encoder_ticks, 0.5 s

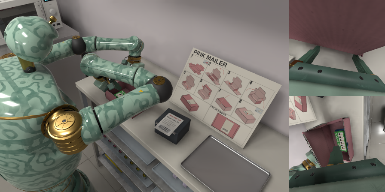R joints 106 18 -84 131 116 -131 67, 410 -33 153, 55 1 -84, -84 0 -55, 0. L joints 96 10 -87 58 139 -112 83, 563 38 58, -23 -17 -96, -1 98 -18, 105. Torso joints 279. Base. Camera -44 -702 775, 52 56 -65, 73 -68 0
3255,2250,1088,3543,3364,557,2813,0,3146,2161,1055,2702,3629,777,2998,105,279,0,0,2048

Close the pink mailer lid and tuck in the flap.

3317,2267,1194,3416,3521,555,2684,24,3144,2160,1055,2699,3627,778,2995,105,280,0,0,2048
